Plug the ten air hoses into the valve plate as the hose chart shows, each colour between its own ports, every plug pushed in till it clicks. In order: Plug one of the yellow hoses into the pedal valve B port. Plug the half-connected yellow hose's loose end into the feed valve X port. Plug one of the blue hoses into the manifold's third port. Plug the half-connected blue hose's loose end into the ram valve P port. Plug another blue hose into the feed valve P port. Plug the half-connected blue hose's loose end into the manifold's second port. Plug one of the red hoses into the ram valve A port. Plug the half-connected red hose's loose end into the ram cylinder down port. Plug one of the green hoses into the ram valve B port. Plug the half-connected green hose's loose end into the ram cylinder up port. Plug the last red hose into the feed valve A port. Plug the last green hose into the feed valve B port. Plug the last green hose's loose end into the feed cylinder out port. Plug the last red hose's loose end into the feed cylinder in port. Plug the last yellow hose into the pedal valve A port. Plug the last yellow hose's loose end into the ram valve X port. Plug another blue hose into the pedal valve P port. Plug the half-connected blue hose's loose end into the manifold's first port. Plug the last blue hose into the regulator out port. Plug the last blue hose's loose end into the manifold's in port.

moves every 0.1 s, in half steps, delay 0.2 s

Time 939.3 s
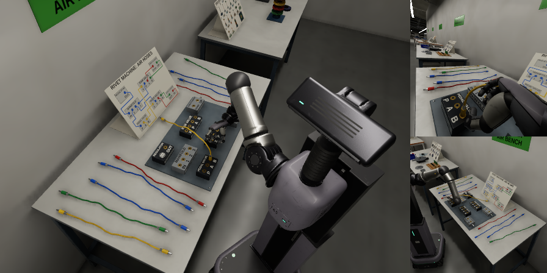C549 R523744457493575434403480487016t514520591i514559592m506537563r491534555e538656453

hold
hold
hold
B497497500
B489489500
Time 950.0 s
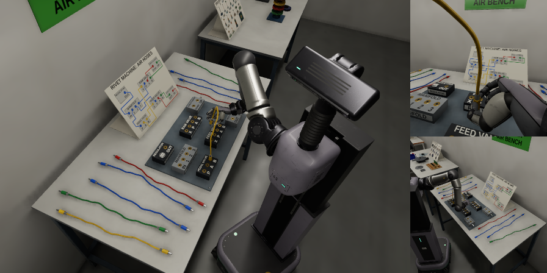C549 R520748488442561446423480560002t516528591i515549592m506538552r491536547e547658487

R518518464471536490500
R511524477480526491500t502525481i507474476r500501500
R505524487488516493500
hold
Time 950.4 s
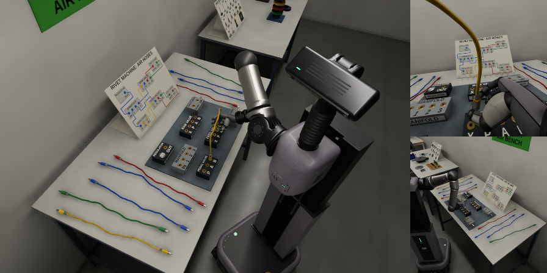C549 R524751482433555449438497578002t516528591i515549592m506538552r491536547e548660488

R500506496498502496500
hold
hold
hold
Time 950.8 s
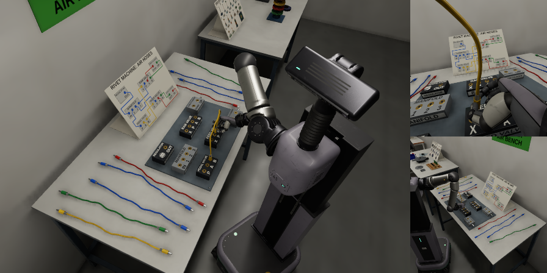C549 R524753482433555450440500580002t515528591i515549592m506538552r491537547e548661489

hold
hold
R498498499
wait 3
R490506490507500495500
R482514483514500487500
R477522480517500482500
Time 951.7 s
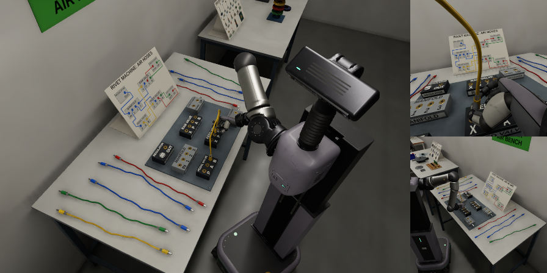C549 R524753482433555450440500580002t515528591i515549592m506538552r491537547e548661488

R479526481517500482500
R485524486512500488500
R492520491
R496516495
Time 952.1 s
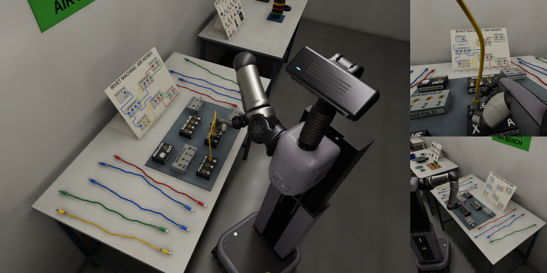C549 R520758479439566456440498580002t515528591i515549592m506538552r491537547e547660488

R499512497501500498500e487514502
R498508499
R498506499
R498504499
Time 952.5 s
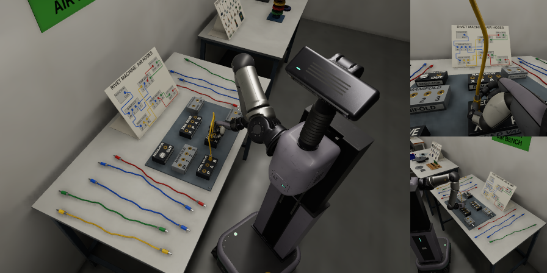C549 R520760479440567456440498580002t515528591i515549592m506538552r491537547e545663488

R499504497
R500504496
R501506494
hold
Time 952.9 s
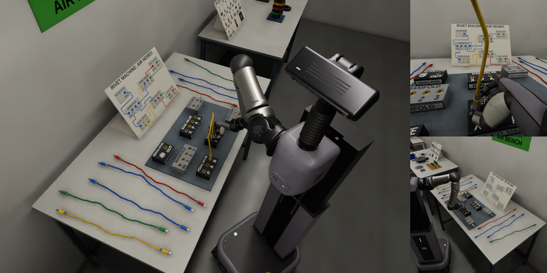C549 R520761479440567456440498580002t515528591i515549592m506538552r491537547e544664488

hold
hold
hold
R500508496502500501500
